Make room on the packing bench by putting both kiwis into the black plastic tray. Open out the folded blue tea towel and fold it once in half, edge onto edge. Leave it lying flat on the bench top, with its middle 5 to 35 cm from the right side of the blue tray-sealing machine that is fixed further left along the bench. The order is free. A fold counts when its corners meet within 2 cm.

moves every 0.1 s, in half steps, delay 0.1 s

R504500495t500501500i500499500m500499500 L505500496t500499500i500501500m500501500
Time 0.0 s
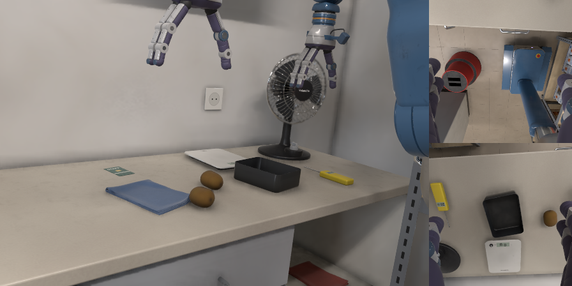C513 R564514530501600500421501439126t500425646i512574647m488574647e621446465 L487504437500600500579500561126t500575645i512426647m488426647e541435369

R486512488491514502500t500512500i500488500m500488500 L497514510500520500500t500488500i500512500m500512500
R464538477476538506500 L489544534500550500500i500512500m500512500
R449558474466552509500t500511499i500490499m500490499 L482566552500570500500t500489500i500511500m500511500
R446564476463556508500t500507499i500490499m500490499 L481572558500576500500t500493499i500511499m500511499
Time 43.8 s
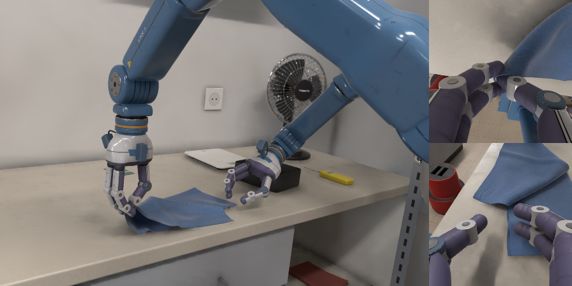C513 R517583494442549435421485559029t500476646i512522647m488523646e597498487 L461575439500600500570500572000t500504645i512496648m488502646e506465388

R486504505506502508500t500504499i500498500m500498500 L491510482
R483508508506502508500t500504500i500496500m500496500 L488512479
R485510507505502509500t500503500m500499500 L487512480
R488508504505502509500t500505498i500496499m500496499 L487512480
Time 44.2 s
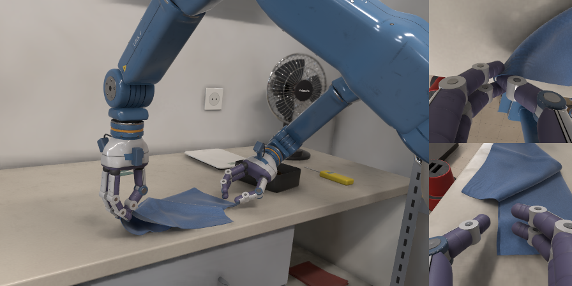C513 R514585496440549437422480559023t500480645i512520647m488520646e597502487 L459577438500600500570500572000t500504645i512496648m488502646e505467387

R491510502505502506500t500502500i500499500m500499500 L488512479
R498512497t500499500 L488512479
R507514489 L488510479
R512514486497500500500 L495506484
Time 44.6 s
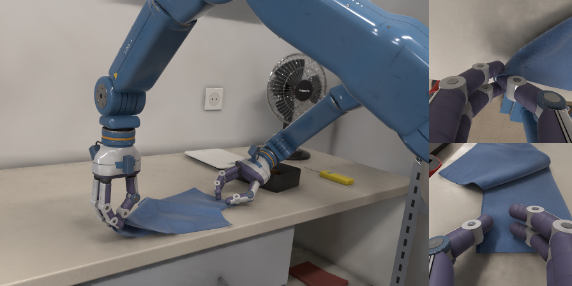C513 R510587499436548440424473559018t500483645i512517646m488518646e597508488 L456581435500600500570500572000t500504645i512496648m488502646e503469386

R515516483 L499500488
L495500484
Rt500498501 L487504477
R518512481 L483506475
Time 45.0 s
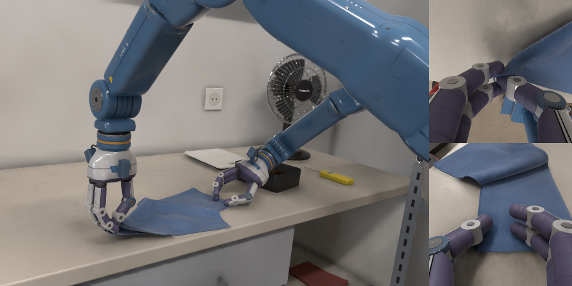C513 R509588500436548440424472559018t500483645i512518646m488518646e597511488 L454582433500600500570500572000t500504645i512496648m488502646e501471384

L482506473
Rt500497501 L485506474
L485506474
Rt500496501 L484506472
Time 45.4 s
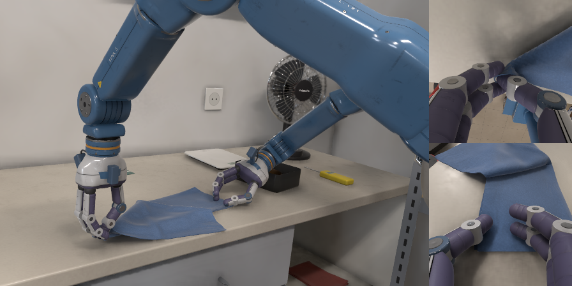C513 R509588500436548440424472559018t500483645i512518646m488518646e597511488 L450584429500600500570500572000t500504645i512496648m488502646e499473382

L484506472
L491502479
Rt500496502 L497498487
hold
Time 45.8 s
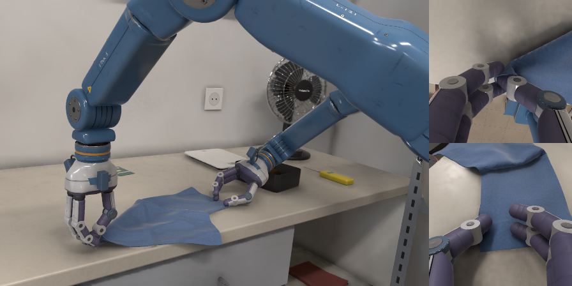C513 R509588500435548440424472559019t500482645i512518646m488518646e597511488 L447586426500600501570500572000t500504645i512496648m488502646e498475380

Rt500495502
L498496491
R520514480 L488496494
L476498498
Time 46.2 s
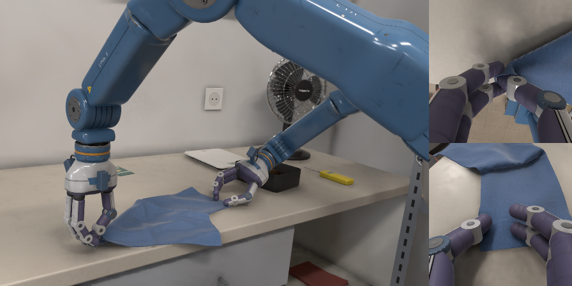C513 R509588500435547440425472559019t500482646i512518646m488518646e597511488 L447585426500600500570500572000t500504645i512496648m488502646e498476381

Rt500495501 L471498502
L468498502
L470498500
L470498500
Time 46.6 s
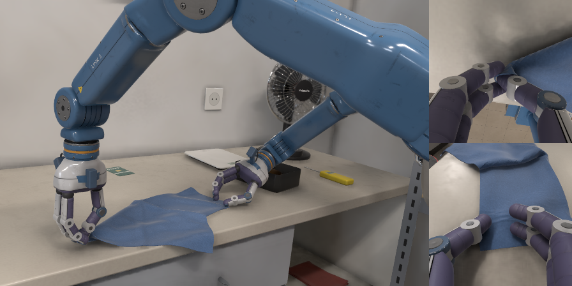C513 R509588500435547440425472559020t500481646i512518646m488518646e597511488 L441586428500600500569500572000t500504645i512496648m488502646e497479384

L470498500
L474498502
L487496500
Rt500497500
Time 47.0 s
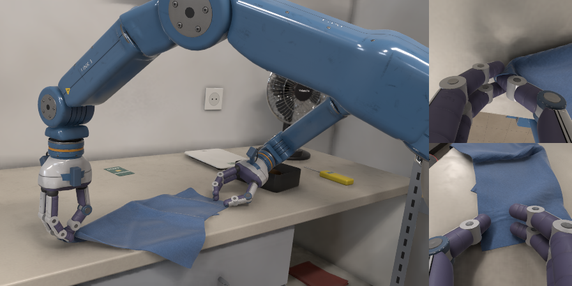C513 R509588500435548440424472559020t500480646i512518646m488518646e597511488 L434586429500600500570500572000t500504645i512496648m488502646e496485389

L504496492
hold
hold
hold
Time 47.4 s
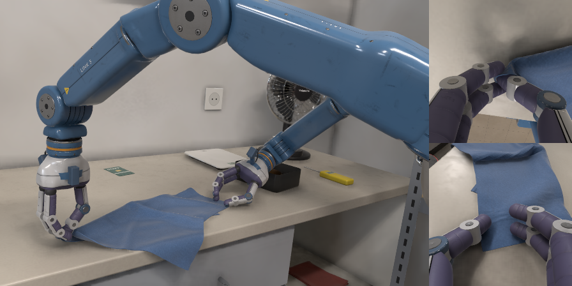C513 R509589500436548440424472559020t500481645i512518646m488518646e597511488 L434586430500600500570500572000t500504645i512496648m488502646e496485389

L502498493
hold
hold
Rt500497501 L504496492
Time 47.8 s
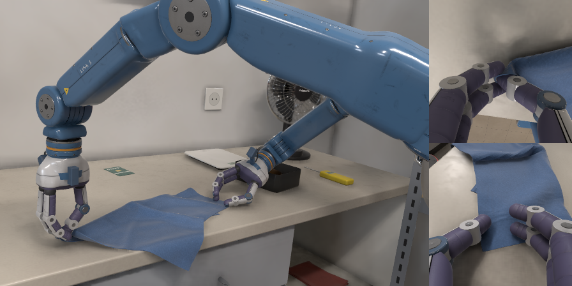C513 R509588500436548440424472559020t500481645i512518646m488518646e597511488 L433586430500600500570500572000t500504645i512496648m488502646e496485389

Rt500497502
hold
hold
R518512481500500500500t500504500i500495500m500496500 L509498495
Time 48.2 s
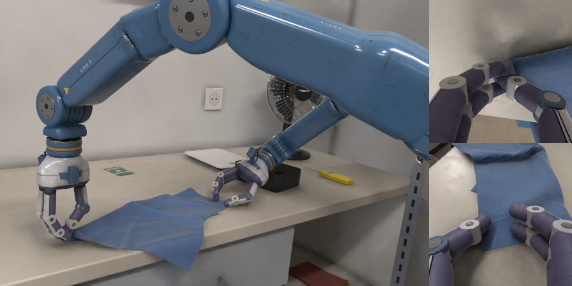C513 R509588500436548440424472559020t500481645i512518646m488518646e597511488 L433586430500600500570500572000t500504645i512496648m488502646e496485389

R517510482502500503500t500505500 L512498499
R517510482505500506500t500506500i500495500m500496500 L513498500
R513506485507500509500t500505500i500495500m500496500 L512496499
R512504486510500513500t500504500i500495500m500496500 L509496495
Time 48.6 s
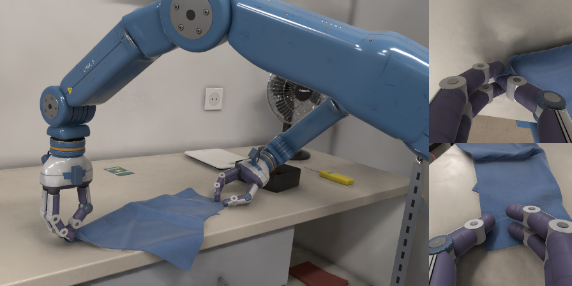C513 R509589500434547442426467558010t500487645i512513647m488515646e597509488 L435586431500600500570500572000t500504645i512496648m488502646e497485390

R510502487511500514500t500504500i500495500m500496500
R509500488509500511500t500504500i500495500m500496500
R507500489506500508500t500503501i500495500m500496500
Rt500503501i500495500m500495500
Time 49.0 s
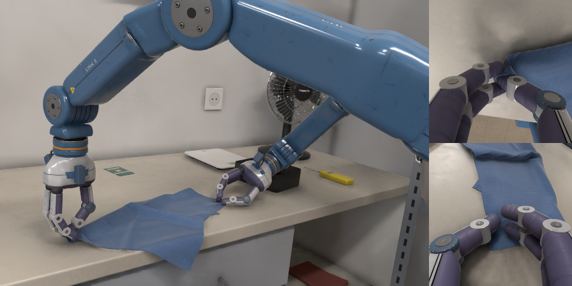C513 R509589500429545446430455555000t500493645i512507647m488511647e597506488 L436586432500600500570500572000t500504645i512496648m488502646e497484390

Rt500504501i500495500m500495500
Rt500505500i500495500m500494500
Rm500493499
Rm500493499
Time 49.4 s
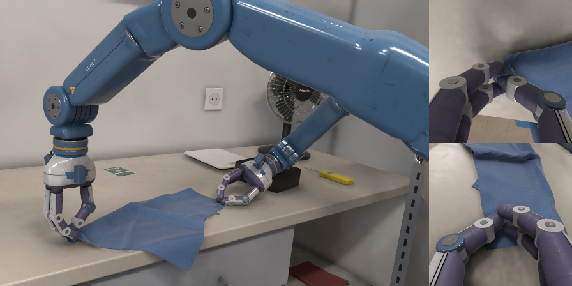C513 R509589500428544446430453555000t500496646i512504648m488509648e597506488 L436586432500600500570500572000t500504645i512496648m488502646e497484390

Ri500496498m500496498
Rt500512494i500489495m500490495
Rt500520489i500483491m500484492
Rt500524484i500479488m500479489
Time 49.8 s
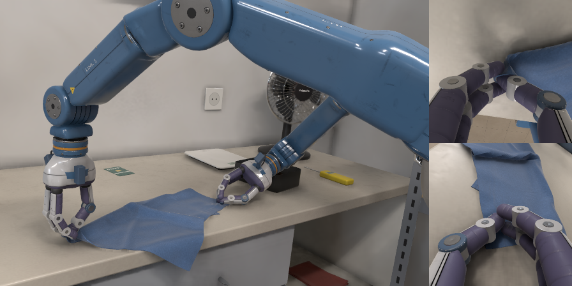C513 R509589500428544447431453555000t500497646i512504648m488507647e597506488 L436586432500600500570500572000t500504645i512496648m488502646e497484390

Rt500522486m500480490
Ri500480489
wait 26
R512502483491498489500t500517489i500483491m500483491 L497498500501498502500
R517502479484498479500t500503496i500495496m500494496 L493498508504498502500
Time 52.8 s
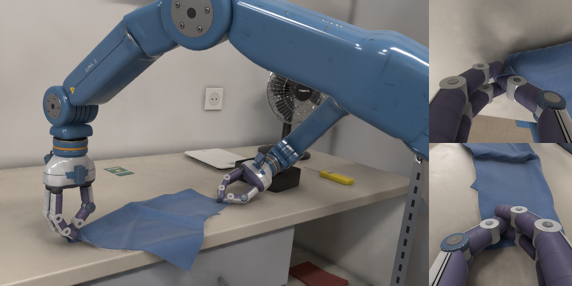C513 R509589500428544446431453555000t500502644i512502647m488506647e597506488 L436586432500600500570500572000t500504645i512496648m488502646e497484390

R519504475484498479500t500484500i500513499m500509499 L493496513505500504500
R524504472485498484500t500480501i500520500m500517500 L491496515506500505500
R524502469486498485500t500477503m500517501 L491498512505498504500
R524498469490496487500t500485502i500513501m500514501 L492496509507498502500
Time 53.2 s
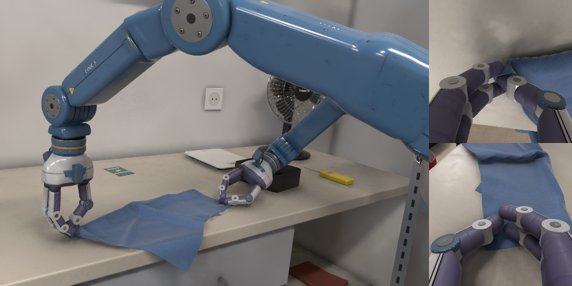C513 R512589497435547441425469558011t500487644i512514646m488516646e597505487 L433586437498600505570498572000t500504645i512496648m488502646e497487393

R524498472493496491500t500490501m500506500 L493496511508500504500
R522500473493498491500t500492501m500501500 L493498511506498505500
R517500477494498492500t500493501m500498500 L493496511506498505500
R514498482495498494500 L495496509505500504500
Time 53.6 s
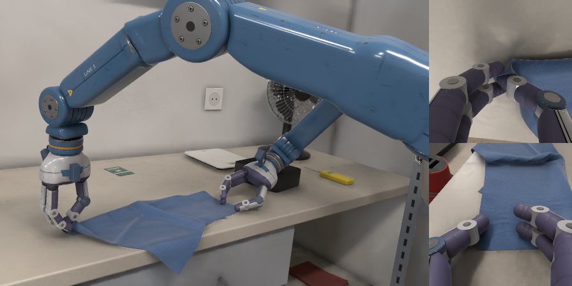C513 R515589493439549437422477558029t500478645i512523647m488525647e597502486 L430586441496599510570496572000t500504645i512496648m488502646e497489394

R510492487496498495500t500494501 L498496501
R505484494496498495500 L504498495501498502500
R506478505 L505496491
R511478511t500502500
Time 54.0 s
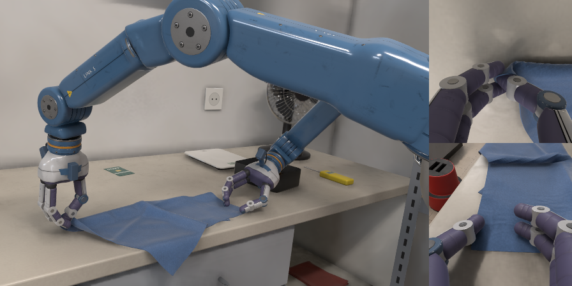C513 R516588492442549435420482558033t500473646i512523647m488523647e596501486 L428586444495599512570495571000t500504645i512496648m488502646e497490395

R512484506498500501500t500504500
hold
L507500489
R504498492
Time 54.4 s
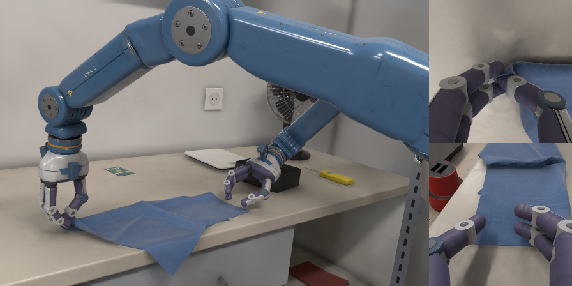C513 R517585495442549435420482558030t500476646i512523647m488523647e598500487 L428586443494599513570495571000t500504645i512496648m488502646e497490395

hold
R507498492
R514504492
R520510490500498500500
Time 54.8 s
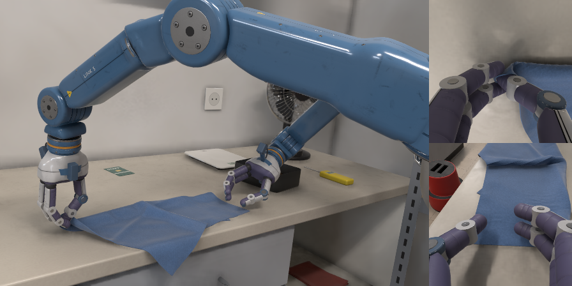C513 R518585494442549435420482558030t500476646i512523647m488523647e598501488 L428586443494599513570495572000t500504645i512496648m488502646e497490395

R517512492501496502500
R509510493
R505508494 L509500488
R502506493
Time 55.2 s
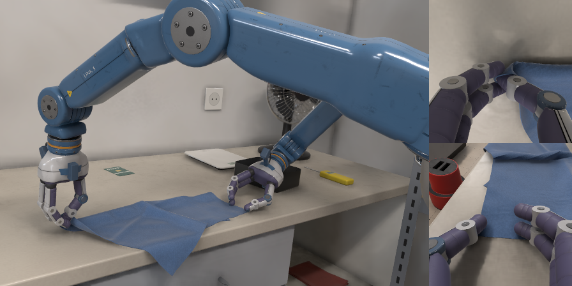C513 R520589494443549434419482556030t500476646i512523647m488523647e598502488 L428586444494599513570495571000t500504645i512496648m488502646e497490395

R504508492 L509498488
hold
hold
hold
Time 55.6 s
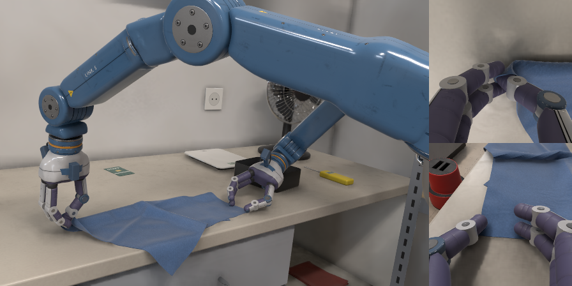C513 R520589494443549434419481556030t500476645i512523647m488523646e598503488 L429586443494599513570495571000t500504645i512496648m488502646e497490395

R505506494501500502500t500505500i500495500m500495500
R505506494502500503500
R504506492504502505500i500495500
R504506492504502505500t500504500i500496500m500494500
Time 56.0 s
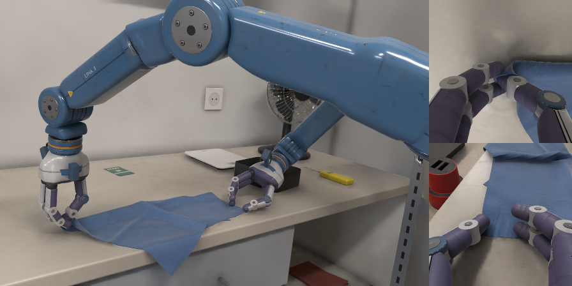C513 R520589494442549435420479556023t500480645i512519647m488522647e598503489 L429586443494599513570495571000t500504645i512496648m488502646e497490395

R504506492504500505500
R502506493504500505500t500508498i500494498m500492498
R502506493t500516493i500487495m500485494
Rt500518492i500485494m500482493
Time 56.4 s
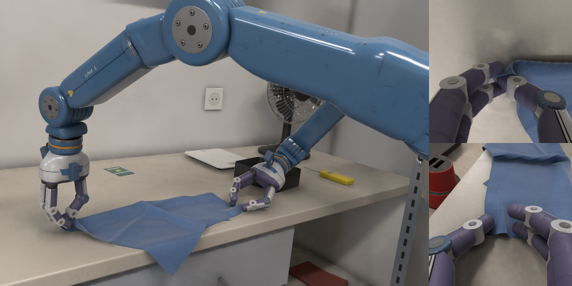C513 R520589494439548437421474556009t500489643i512512645m488520647e598501488 L429586443494599513570495571000t500504645i512496648m488502646e497490395

Rt500510496i500491497m500486495
Rt500499502i500499501m500490498
Rt500495503i500502502m500493499
Rt500494503i500503502m500494499
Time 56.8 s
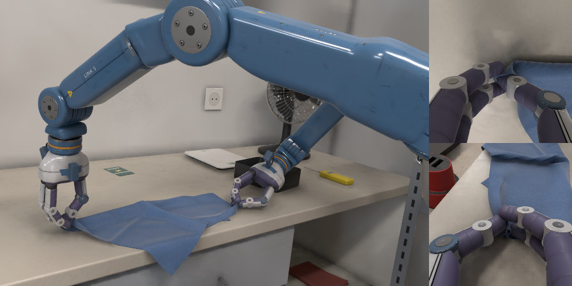C513 R520589494439548437421473556000t500496641i512506644m488517646e598501488 L429586443494599513570495571000t500504645i512496648m488502646e497490395

Rm500494499
Rt500496502i500503501m500495499
Rt500497502m500496500
Rt500497502i500502501
Rt500497501i500502501
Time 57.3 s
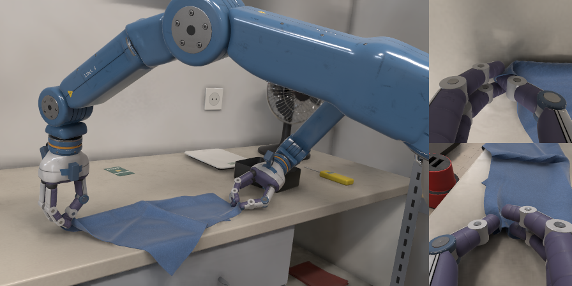C513 R520589494439548437421473556007t500490644i512510645m488518646e598501488 L429586443494599513570495571000t500504645i512496648m488502646e497490395

Rm500496500
hold
Rm500497500
R504504492500500500500t500506498i500496499m500492498
R504504492504500505500t500514494i500490496m500485495
R504502492506500508500t500521489i500484493m500479492
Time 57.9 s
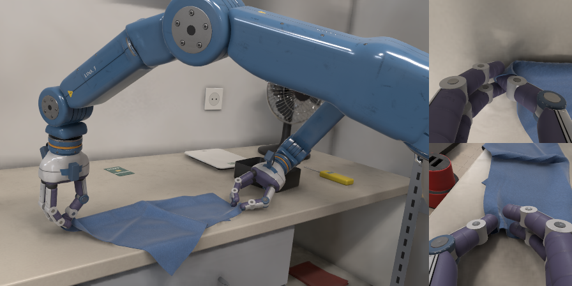C513 R520589494438548438422471555002t500493643i512508645m488517647e599501488 L429586443494599513570495571000t500504645i512496648m488502646e497490395

R505500491507498509500t500518490i500485493m500478491
R505500491506498508500
R504500492504500505500m500483493
R504500492
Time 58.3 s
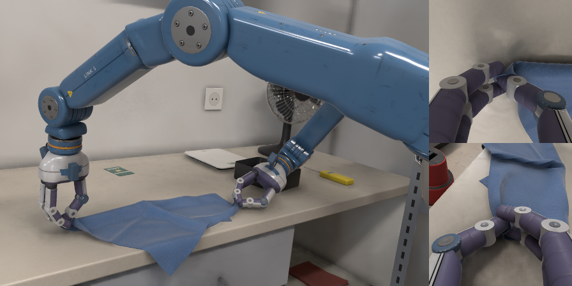C513 R520589494435547440424464553000t500499640i512503643m488511645e599499488 L429586443494599513570495571000t500504645i512496648m488502646e497490395

R504500492501500502500i500489495m500483493
hold
Rt500512493
Ri500488494m500483492
hold
Rt500513493
R502490496496502498500 L507500492
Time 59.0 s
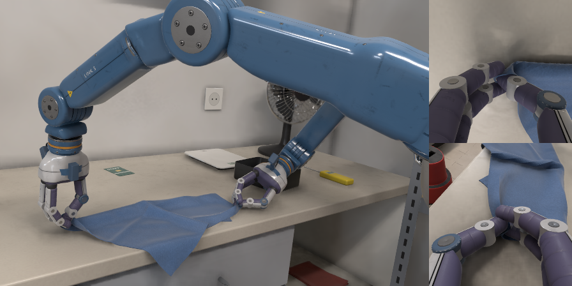C513 R520589494435547440424462553000t500499640i512503643m488511645e599499488 L429586443494599513570495571000t500504645i512496648m488502646e497490395

R497478502493508498500m500482492 L506500495
R488472514491516495500t500510495i500490496m500485494 L506500501498498501500
R483480523487524493500t500505498i500495498m500489496 L504498505499498506500
R478484530484528492500t500502500i500497499m500492497 L503498508499500508500
